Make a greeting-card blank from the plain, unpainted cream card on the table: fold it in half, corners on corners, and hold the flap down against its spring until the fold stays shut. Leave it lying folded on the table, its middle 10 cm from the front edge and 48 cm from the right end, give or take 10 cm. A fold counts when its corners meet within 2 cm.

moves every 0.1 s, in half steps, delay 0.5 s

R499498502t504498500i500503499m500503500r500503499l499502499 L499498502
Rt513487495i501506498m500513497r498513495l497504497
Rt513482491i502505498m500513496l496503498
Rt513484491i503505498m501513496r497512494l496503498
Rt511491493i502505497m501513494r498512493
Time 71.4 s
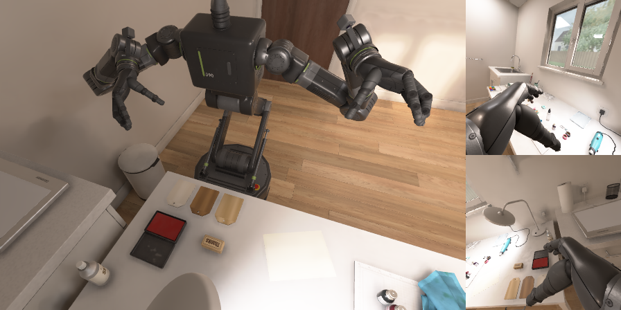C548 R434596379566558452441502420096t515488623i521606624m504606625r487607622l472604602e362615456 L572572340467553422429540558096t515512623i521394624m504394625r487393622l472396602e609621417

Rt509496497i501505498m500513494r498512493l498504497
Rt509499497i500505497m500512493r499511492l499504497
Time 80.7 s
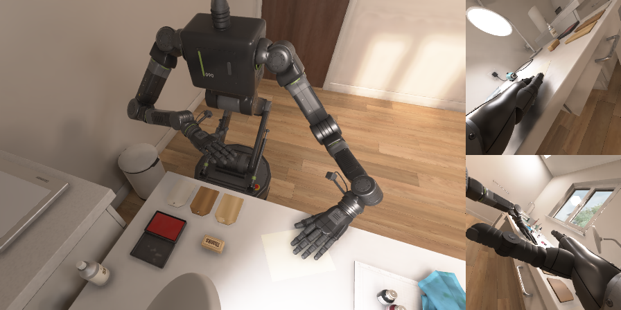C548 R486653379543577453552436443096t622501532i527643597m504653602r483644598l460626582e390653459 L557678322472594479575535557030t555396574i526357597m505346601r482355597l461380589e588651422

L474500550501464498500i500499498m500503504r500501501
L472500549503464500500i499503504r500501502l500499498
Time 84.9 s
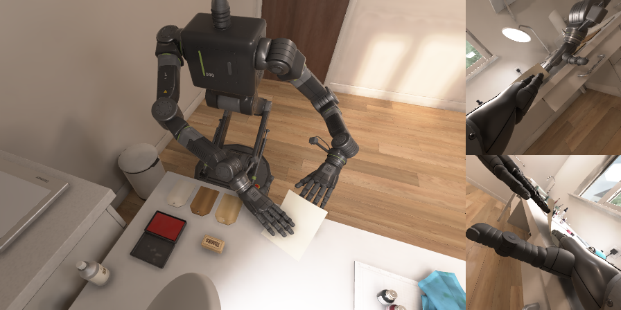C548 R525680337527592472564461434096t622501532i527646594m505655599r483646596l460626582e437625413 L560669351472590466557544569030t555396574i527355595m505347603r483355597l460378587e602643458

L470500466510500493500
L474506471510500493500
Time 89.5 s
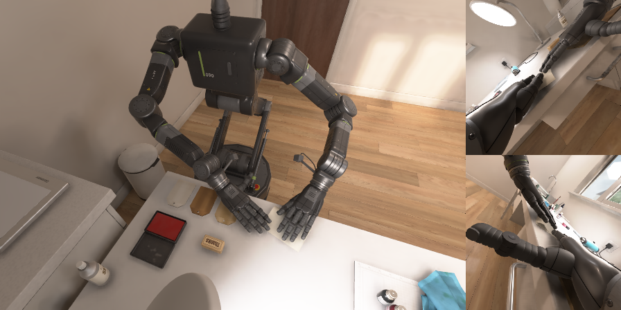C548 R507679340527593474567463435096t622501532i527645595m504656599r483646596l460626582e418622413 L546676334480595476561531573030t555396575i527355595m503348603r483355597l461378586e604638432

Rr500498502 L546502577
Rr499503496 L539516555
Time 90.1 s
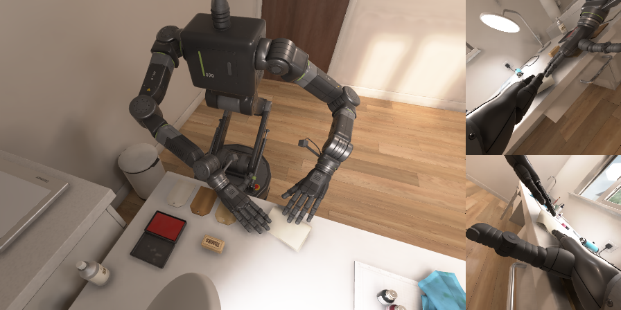C548 R507679340527593474566462435096t622501532i527645595m504655599r482645598l460626582e418622413 L553669347480595476561531573030t556396575i527355595m505347602r483355597l461378586e608634446

L491512491
Rr500501498 L491512491
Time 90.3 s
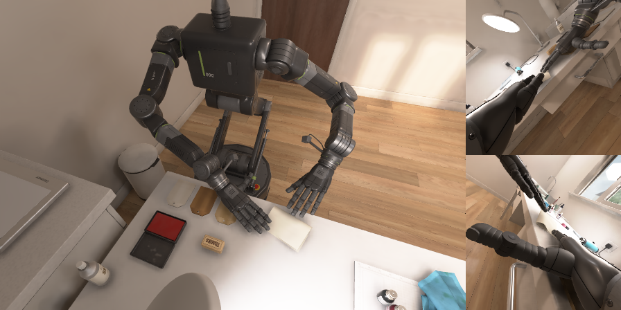C548 R507679340527593474566462435096t622501532i527646594m504656599r481648594l460626582e418622413 L556671351480595476561531573030t556396575i527355595m505347602r483355597l461378586e608635451

Rr499504495 L493512493
L493516495
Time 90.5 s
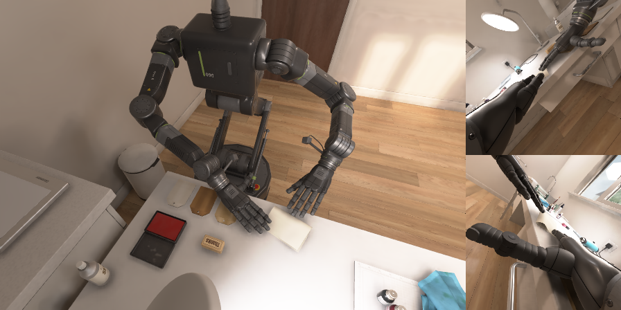C548 R507679340527593474566462435096t622501532i527646594m504656599r482649593l460626582e418622413 L555673350480595476561531573030t556396575i527355595m505347602r483355597l461378586e608635450

L497522498
Rr500501499 L497520500
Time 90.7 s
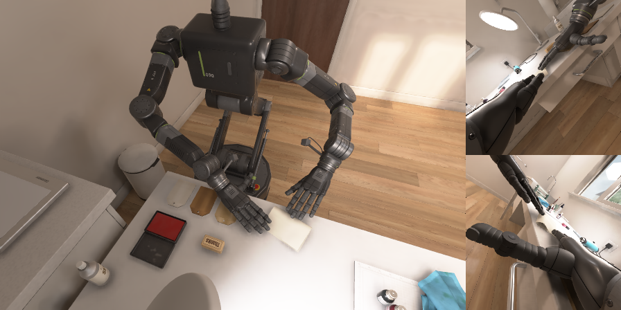C548 R507679340527593474566462435096t622501532i527646594m504656599r482646596l460626582e418622413 L555674349480595476561531573030t556396575i527355595m505347602r483355597l461378586e607636449

Rr500499501 L499514502r500500501
Rr500498502 L499500502m500503503
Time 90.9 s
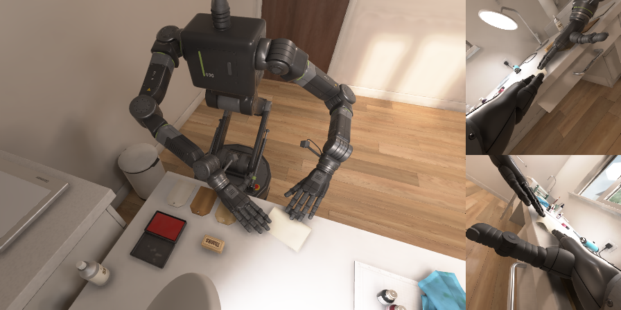C548 R507679340527593474566462435096t622501532i527646594m504656599r482647595l460626582e418622413 L554675348480595476561531573031t556396575i527355595m505346601r483355597l461378586e607636448

Rr501497504 L497482500i500502502m500504504r500502502
Rr501497504 L497468500i500503502m500504505r500502502
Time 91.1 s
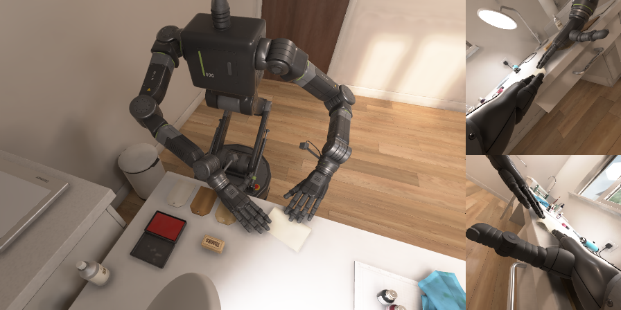C548 R507679340527593474566462435096t622501532i526646594m504656599r482649592l460626582e418622413 L554677348480595475561532573031t556396575i527354594m505345600r483355597l461378586e606637448

L499464502i500503502r500501501
Rr500498502 L485470514i500501501m500502503l499498498
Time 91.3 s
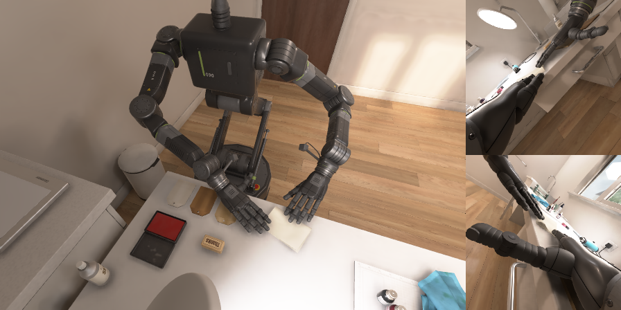C548 R507679340527593474566463435096t622501532i526646594m504656599r482649593l460626582e418622413 L554678348479594474561533572032t556396575i527354593m504344599r482354596l461378586e606638449

Rr500499501 L457482536m500500499r500500499
L451502541m500499498l499498498
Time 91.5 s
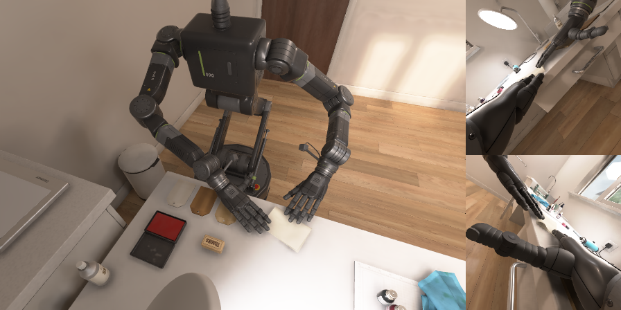C548 R507679340527593474566463435096t622501532i526646594m504656598r482647595l460626582e418622413 L554677348479595475561532572031t556396575i527355595m504346600r483355597l461378586e606637448

Rr500498502 L469522527m500498498r500499499
Rr500497503 L490534507
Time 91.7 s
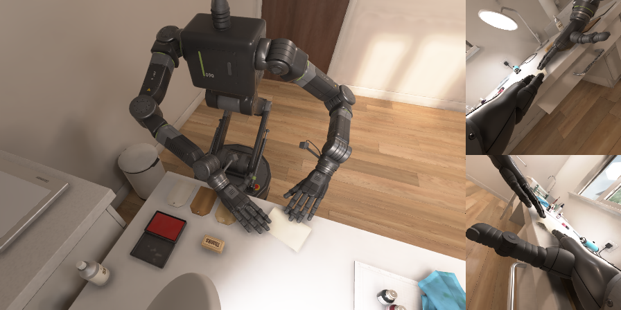C548 R507679339527593474566462435096t622501532i526646594m504656599r482646596l460626582e418622413 L554673348480595476561531573029t556396575i527357596m504348603r483356598l461378586e607636448

Rr500496504 L498536499
Rr500496505 L499526502
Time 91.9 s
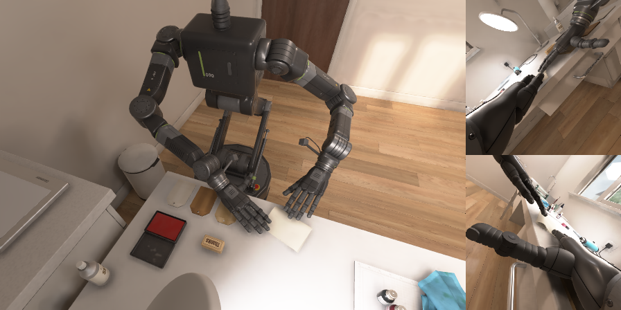C548 R507679339527593474566462435096t622501532i526646594m504656599r482646596l460626582e418622413 L550671351480595476561531573028t556396575i527357597m504349604r483356598l460376585e607636449

Rr500496505 L499516502m500502502
Rr500495506 L499500502
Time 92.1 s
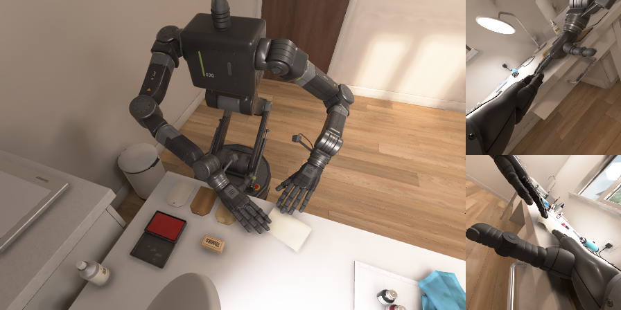C548 R507679340527593474566462435096t622501532i526646594m504656599r482646596l460626582e418622413 L546673354480595476561531573029t556396575i527357597m504347602r482355597l460376584e606638451

L499482502m500504504r500502503
Rr501495505 L499468502i500501502m500504505r500503503
